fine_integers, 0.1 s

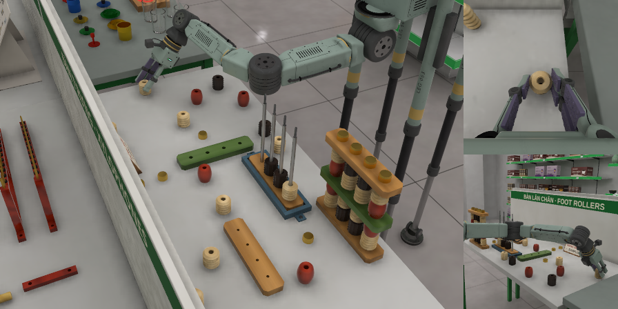R 766 -472 40, 63 -13 -77, -20 -98 0, 38. Base. Camera 1456 934 1021, -46 -61 -64, -80 60 0
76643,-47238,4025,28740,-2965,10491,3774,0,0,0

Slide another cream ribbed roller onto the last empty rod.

76643,-47238,4425,28738,-2968,10488,0,-19,23,-1
